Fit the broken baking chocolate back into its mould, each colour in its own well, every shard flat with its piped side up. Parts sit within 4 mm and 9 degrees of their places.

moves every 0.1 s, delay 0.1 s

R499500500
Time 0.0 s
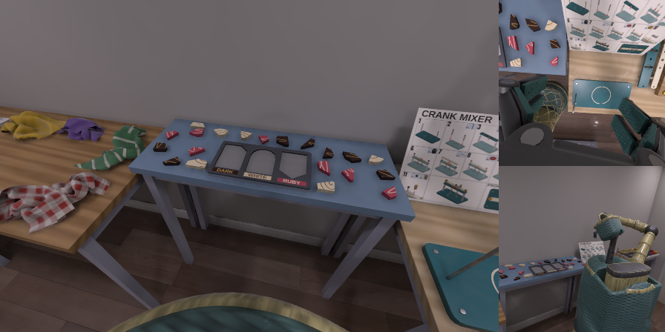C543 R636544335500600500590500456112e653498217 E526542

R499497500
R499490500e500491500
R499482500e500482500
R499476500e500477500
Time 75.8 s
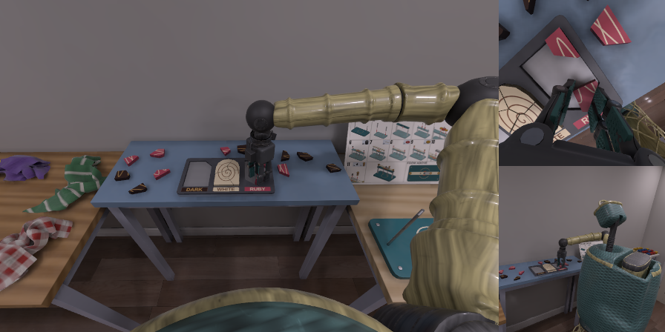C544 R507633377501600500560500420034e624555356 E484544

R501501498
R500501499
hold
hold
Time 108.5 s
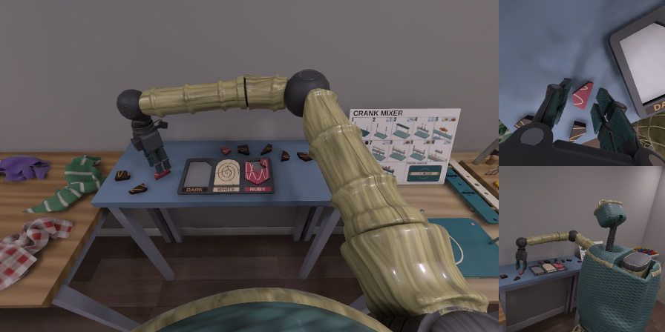C544 R417631389501600500572499430045e535560379 E484544

hold
R500500500
hold
hold
hold
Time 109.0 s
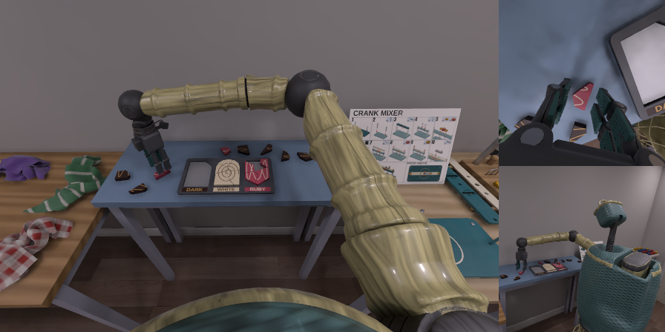C544 R417631390500600500572500430045e535560379 E484544

R501499500
hold
hold
hold
R500505499
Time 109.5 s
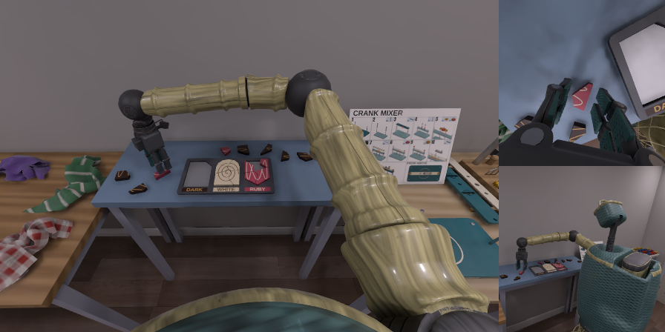C544 R417630390500600500572500430045e536560379 E484544

R500509499
R500511500500501500500
R500509500e500508501
R500507500
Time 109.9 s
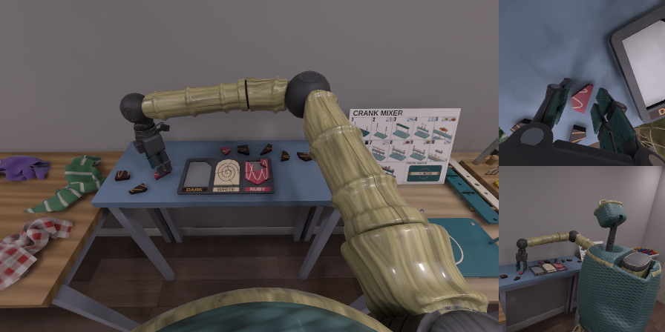C544 R417634390500600500571500430045e536561379 E484544

R500505500
hold
hold
R500500499500500500495
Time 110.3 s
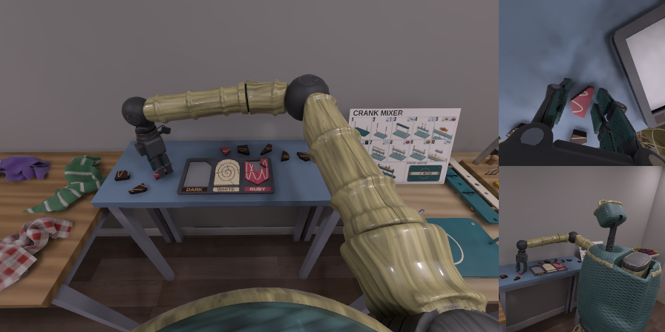C544 R417636390500600500571500430045e536563379 E484544

hold
R500500500
hold
R500500500500500500487
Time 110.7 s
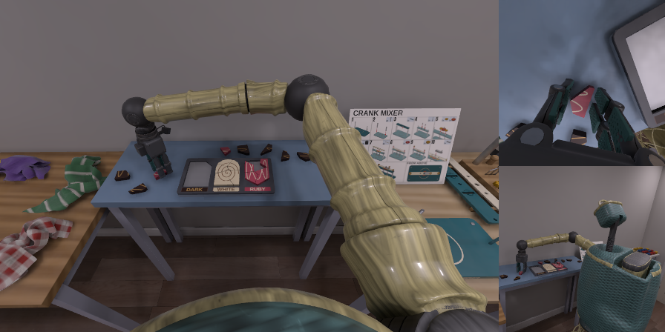C544 R417636390500600500571500430040e536563379 E484544

hold
hold
hold
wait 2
R500487500
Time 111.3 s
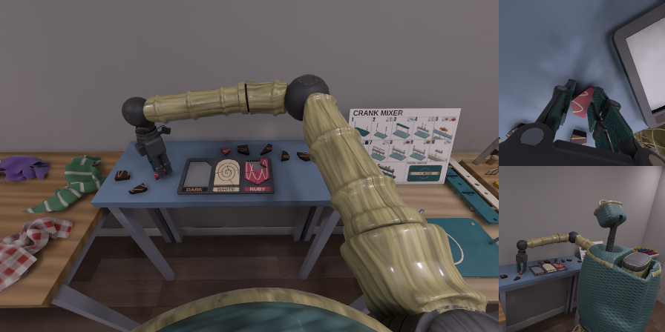C544 R417636390500600500571500430032e536563379 E484544

R501475500500499500500e502488499
R505473500500495500500e506488499
R513481501500489500500e513492500
R528490503500477500500e528498502
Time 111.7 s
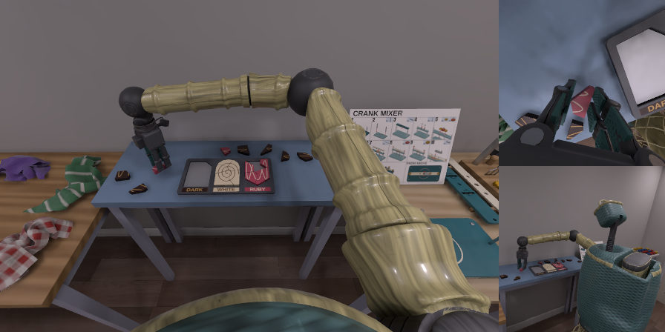C544 R419627390500600500575500434032e537559379 E484544

R543496505500465500500e544501502
R553499505500458500500e552505501
R556500506500455499500e554507499
R556500507500454499500e555505496
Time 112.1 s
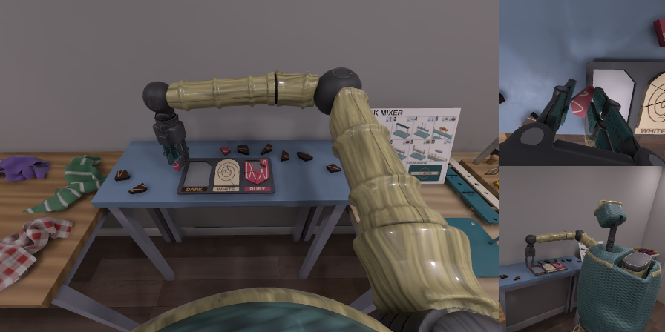C544 R438625392499600501598501481032e554559380 E484544

R556500506499454499500e555504493
R557499506499454499500e554506491
R556499506500454499500e552507489
R555500506500454499500e550506487
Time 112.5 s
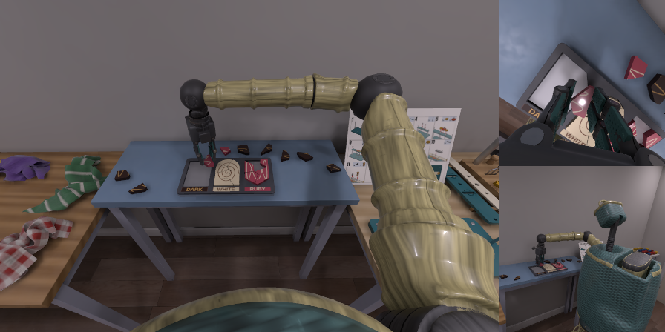C544 R462625395499600500587501549032e578561377 E484544

R554500505500455499500e550505484
R553500505500456499500e549505482
R553501506500457499500e546507481
R547503505500462499500e540507482
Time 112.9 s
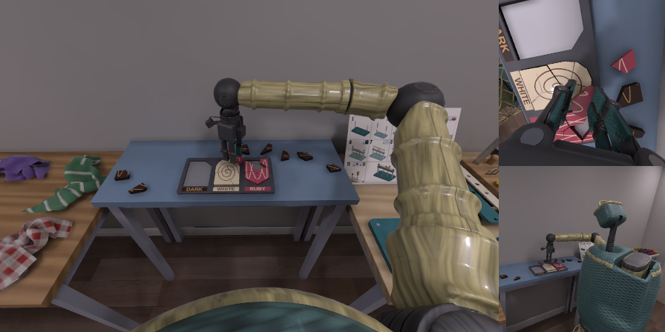C544 R486625397500600500538500593032e601564370 E484544

R537507504500468499500e531508485
R521507503500480499500e518505491
R508505501499492500500e507501496
Re502501499
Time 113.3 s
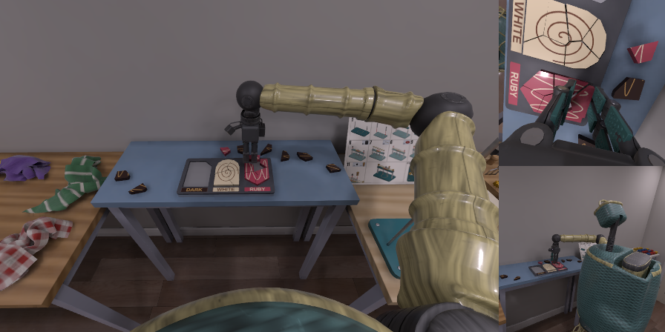C544 R500628399500600500500500600032e614567364 E484544

R500500500
R500500500
hold
hold
hold
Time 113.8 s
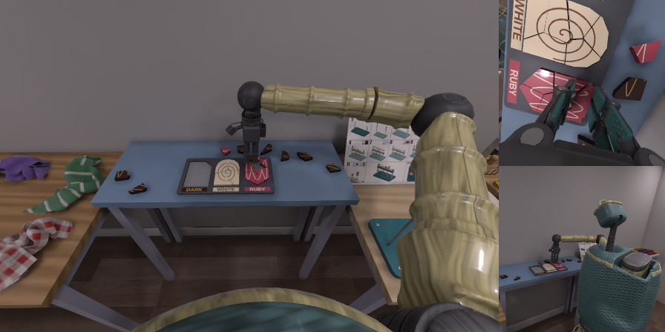C544 R500628399500600499499501600032e615567363 E484544

hold
R498500499
hold
hold
hold
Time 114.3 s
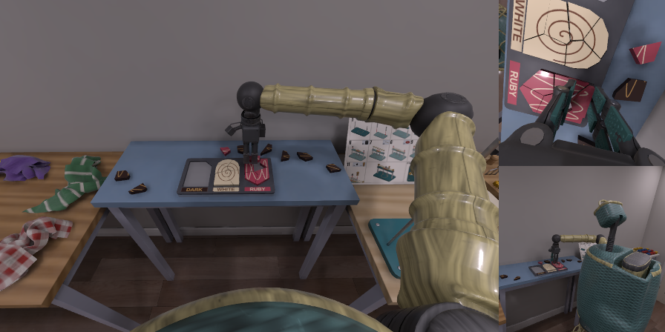C544 R500629398500600499499501600032e615567364 E484544

hold
R500501500
R500502500
R500503500
R500504499
R499504499
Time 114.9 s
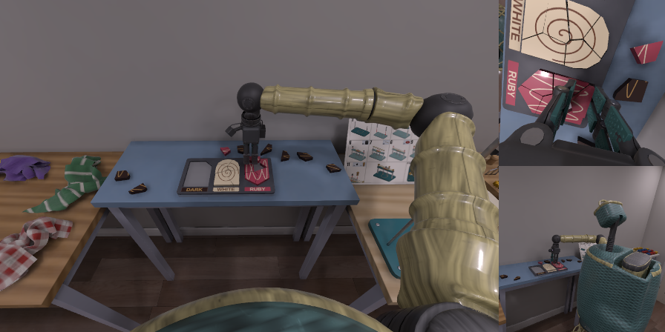C544 R500630399500600499499501600032e615568364 E484544

R499504500
R499503500
R500503500
R499501500
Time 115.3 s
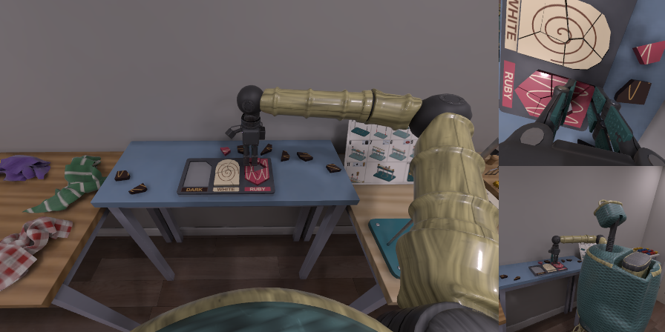C544 R500632399500600499499501600032e615568364 E484544

R499500500
hold
hold
R499500500500500500510
R499500500500500499506
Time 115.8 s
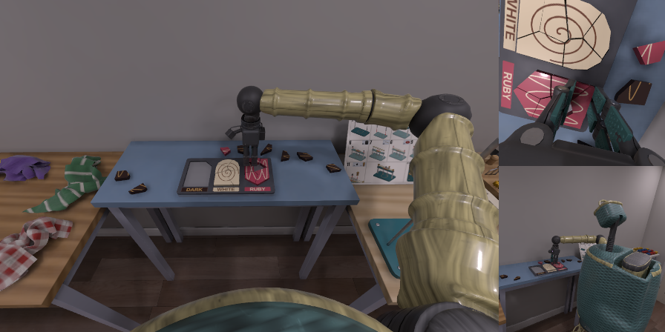C544 R500632399500600499499501600032e614568364 E484544

hold
hold
hold
hold
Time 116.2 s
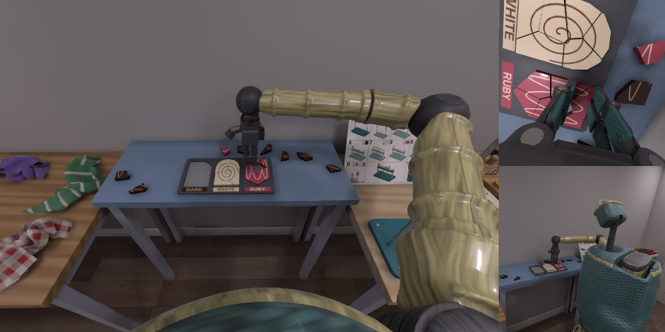C544 R500632399501600499499501600032e614568364 E484544

hold
hold
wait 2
R500493499
R499487500500500500520
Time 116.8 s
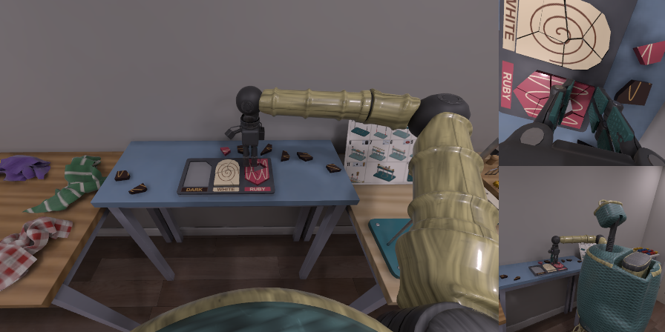C544 R500632399501600499499501600038e614568364 E484544

R496487503500499500500
R490491508500498500500e491499505
R478495518500497500500e478502512
R467499526500495500500e466500517
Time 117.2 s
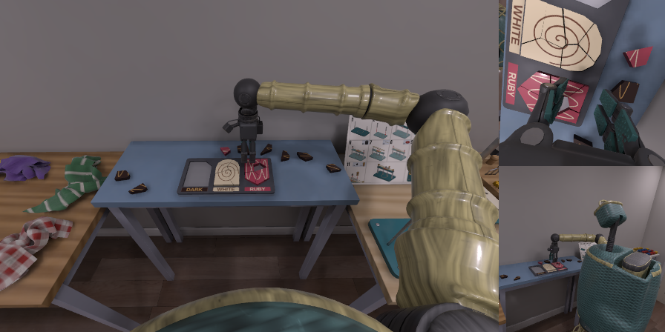C544 R497627401500600499497501600058e612566365 E484544

R460501532501494500500e458499519
R459502533501494500500e456501518
R465506528501495500500e460503515
R473510521501496500500e471505510
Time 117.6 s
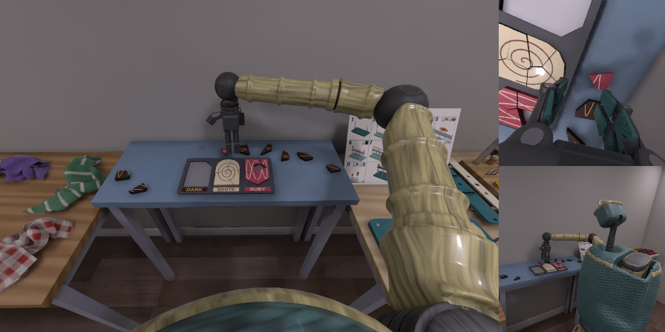C544 R480627415501600499489501599058e595566373 E484544

R484509513
R494506505
hold
hold
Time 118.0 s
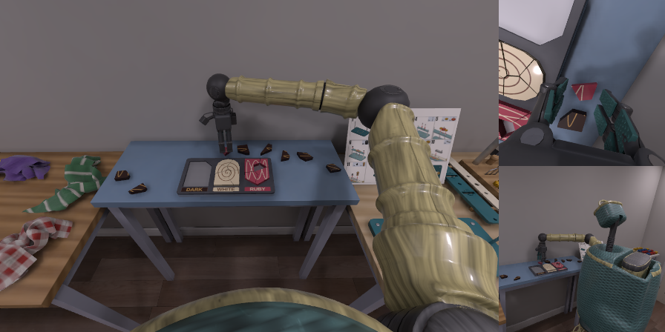C544 R475631420501600499486501599058e586568376 E484544

hold
R500505500
R500509500
R500510500
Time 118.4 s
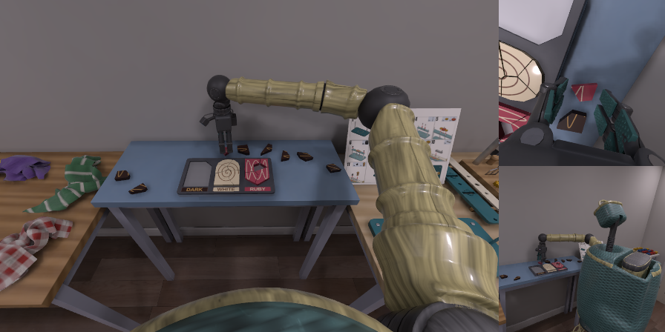C544 R475632420501600500486500599058e586568376 E484544

R499509500
R499507499
R499504499
hold
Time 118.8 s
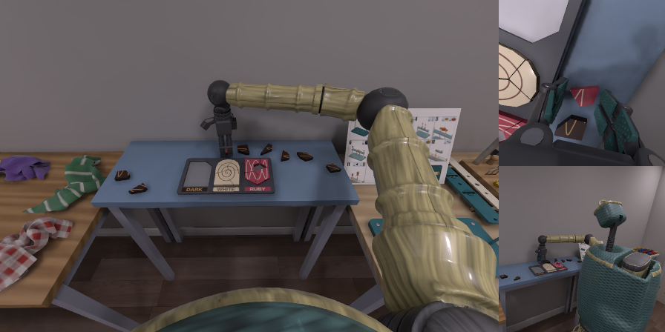C544 R475636420501600500486500599058e586569376 E484544

R500500500
R500500500500499500495
hold
hold
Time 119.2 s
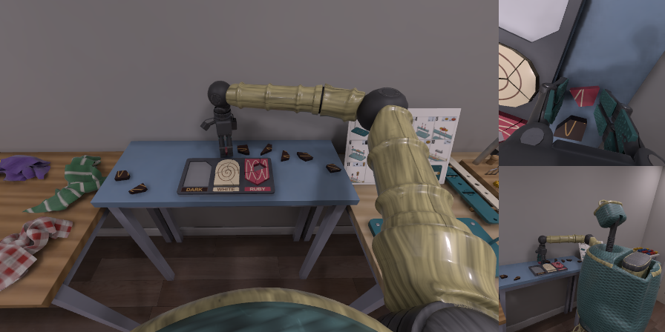C544 R475636420500600500485500599053e586570376 E484544

hold
R500500499500500500488
hold
hold
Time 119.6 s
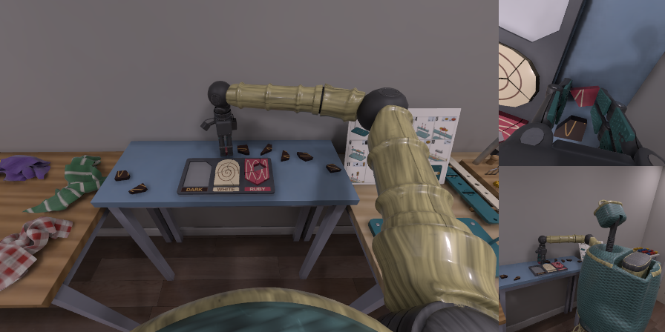C544 R475636420500600500485500599045e586570376 E484544

hold
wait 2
R499487500e500499500
R500474500
R503473497500497500500
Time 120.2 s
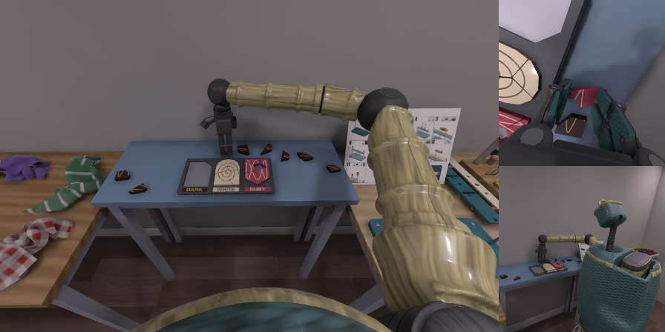C544 R475633419500600500485500599045e586570376 E484544

R507481493500491500500
R517491487500479500500e521498493
R526496480500468500500e530503490
R531499475500462500500e536504487
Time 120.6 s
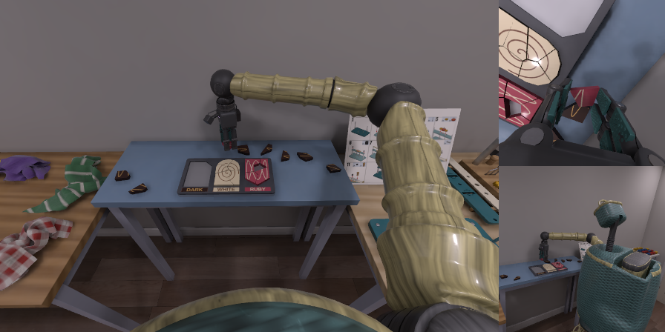C544 R480626415500600500463500593045e591566374 E484544

R532499474499460500500e535502486
R532500474499459499500e535504485
R533500474500458499500e536504483
R534501474500458500500e536502481
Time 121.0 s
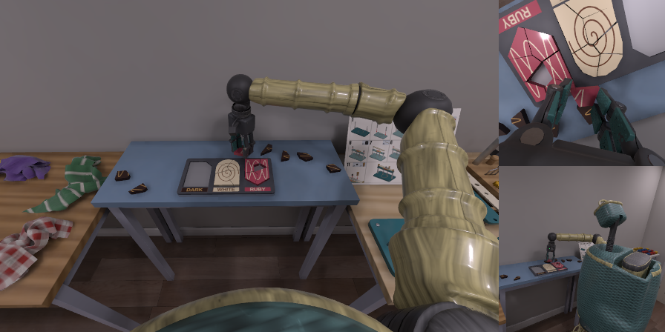C544 R494626404500600500417500555045e606567368 E484544

R532502474499460500500e534504481
R527504477499466499500e529504483
R521507483499474499500e521506487
R512506491499484499500e511505493
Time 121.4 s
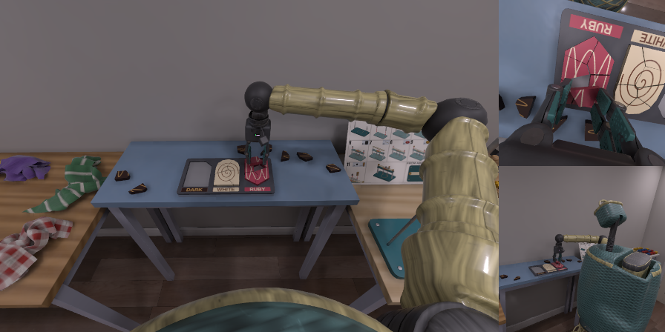C544 R507627394500600500400500503045e621569360 E484544

R504504497500494500500e504500497
R500502499500499500500
R499500499
hold
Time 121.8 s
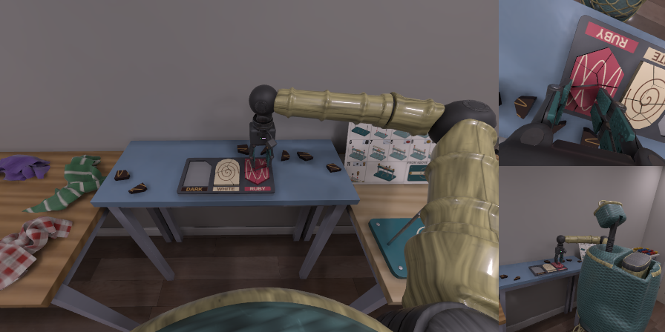C544 R509628392500600500400500494045e624569358 E484544

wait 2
R499501500
R499502500
R500503500
R500503500
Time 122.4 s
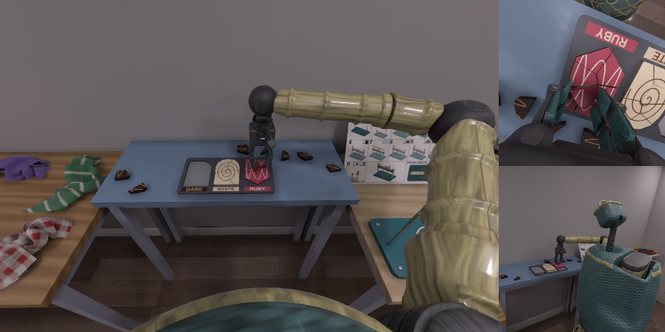C544 R509629392500600500400500494045e624569358 E484544

R500503499
R499503499
R499504500
R499504500
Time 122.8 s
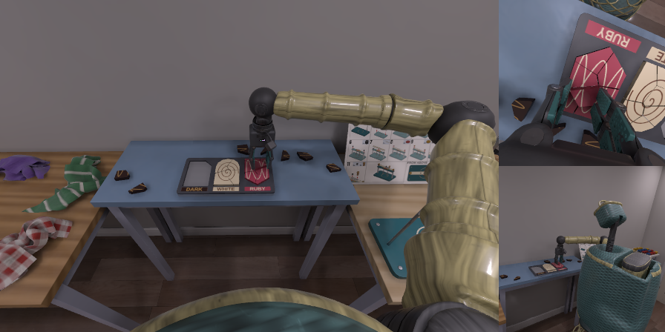C544 R509630392500600500400500494045e624570358 E484544

hold
hold
hold
R500500500500500500510
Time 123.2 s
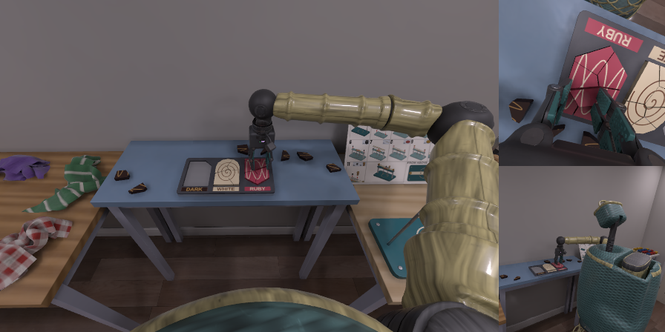C544 R509632392500600500400500494045e624570358 E484544

R500500500500500500506
hold
hold
hold
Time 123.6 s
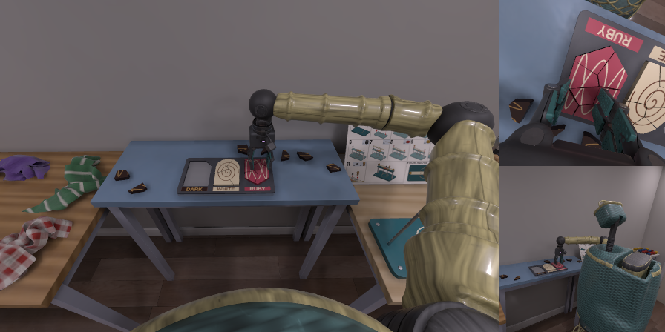C544 R509632392500600500400500494051e624570358 E484544

hold
R500493500
R500487500500500500492e500499500
R500487501500504500500
R500491502500512500500
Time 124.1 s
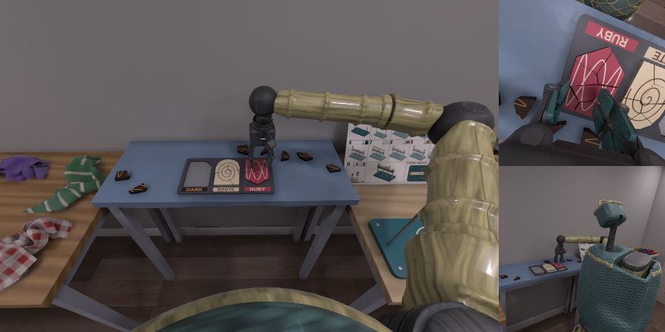C544 R509629393500600500400500494046e624570358 E484544

R502495507500526500500
R503498511500538500500e499497500
R504499513500546500500e500501500
R504500513500549500500e500500500
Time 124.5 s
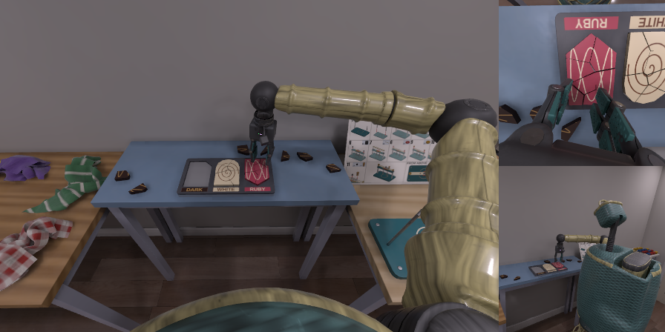C544 R510627396500600500407500538043e624568358 E484544

R504499514500550500500e500498500
R504500513500550500500e500499500
R504500514500550500500e500498500
R504500514500551500500e498498501
